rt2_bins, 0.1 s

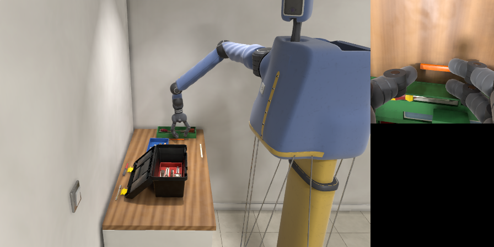R 417 -859 46, -10 1 -100, 99 -14 -10, 39, tips 0 -32 177, 15 30 178, -15 30 178. Base. Camera 718 1294 1061, -14 -91 -39, -99 15 1

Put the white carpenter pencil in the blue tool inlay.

0 127 127 122 127 128 128 189 128 128 128 128 128 128 128 128 128 128 128 128
